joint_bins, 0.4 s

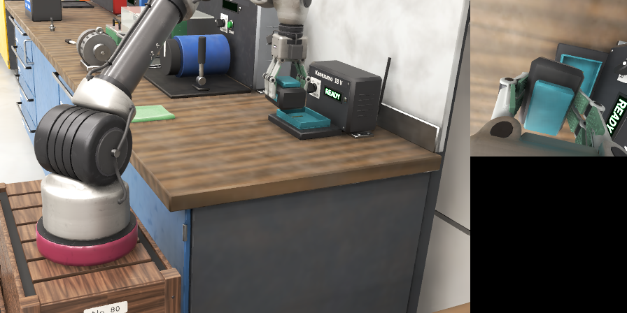R joints -36 44 62 0 75 -48, 865 273 112, -1 -1 -100, 99 -11 -1, 74. Camera 57 -1091 521, 41 84 -36, 90 -42 5

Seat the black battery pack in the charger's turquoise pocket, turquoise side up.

133 150 90 128 144 107 146
